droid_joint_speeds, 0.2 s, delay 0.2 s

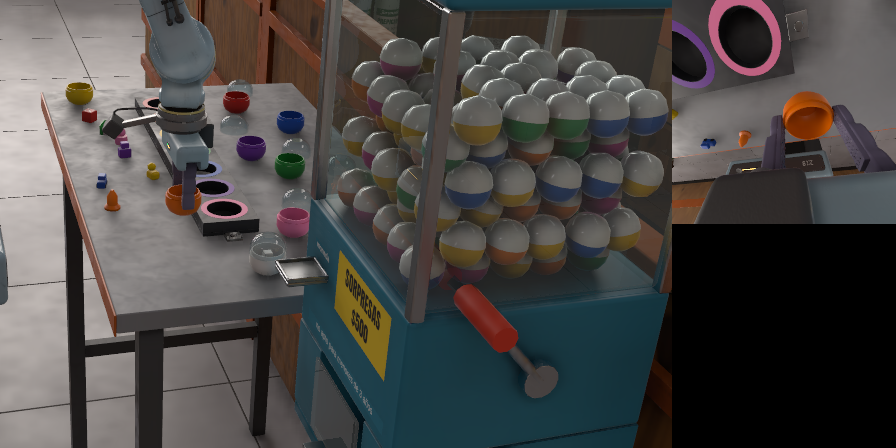R joints 1 26 -5 132 -1 27 -18, 427 -33 76, -1 0 -100, 0 -100 0, 48. Torso joints 541. Base. Camera 111 -1404 703, 34 83 -43, 94 -34 8

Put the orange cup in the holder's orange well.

[-0.67, 0.11, -0.05, -0.24, -0.02, 0.16, 0.59, 0.36, 0.000, 0.000, 0.000, 0.00]
